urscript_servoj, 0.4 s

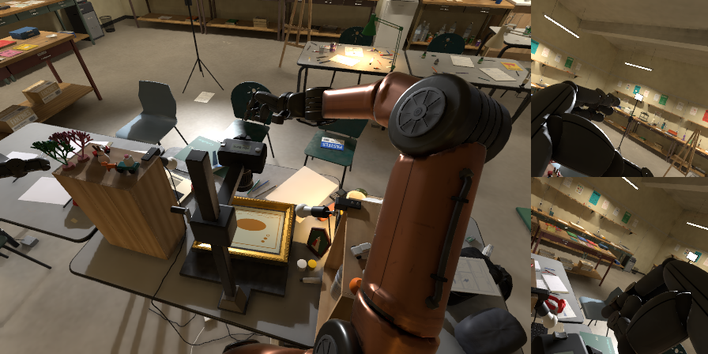R joints 36 25 18 92 71 31 -91, 606 -296 1508, 40 48 -78, 87 5 48, 0, tips 18 37 67, 15 40 105, 5 37 62, -8 34 56. L joints -37 -28 -17 141 -20 -22 61, 371 87 1736, 46 -88 -10, -84 -40 -38, 81, tips 13 10 103, 18 -89 104, 3 -89 105, -11 -90 102. Torso joints 501. Camera 51 -40 1892, 61 -35 -71, -49 -87 0
servoj([0.6340, 0.4369, 0.3060, 1.6010, 1.2434, 0.5412, -1.5814]) # right
rq_move(255) # right
set_thumb([0.018, 0.037, 0.067]) # right
set_index([0.015, 0.040, 0.105]) # right
set_middle([0.005, 0.037, 0.062]) # right
set_ring([-0.008, 0.034, 0.056]) # right
servoj([-0.6428, -0.4972, -0.2961, 2.4571, -0.3406, -0.3887, 1.0665]) # left
rq_move(0) # left
set_thumb([0.013, 0.010, 0.103]) # left
set_index([0.018, -0.089, 0.104]) # left
set_middle([0.003, -0.089, 0.105]) # left
set_ring([-0.011, -0.090, 0.102]) # left
set_torso([0.501])

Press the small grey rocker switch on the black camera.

servoj([0.4675, 0.6003, 0.2541, 1.4496, 1.0320, 0.4316, -1.6476]) # right
set_middle([0.005, 0.037, 0.063]) # right
set_ring([-0.008, 0.033, 0.056]) # right
servoj([-0.6436, -0.4981, -0.2968, 2.4575, -0.3415, -0.3884, 1.0670]) # left
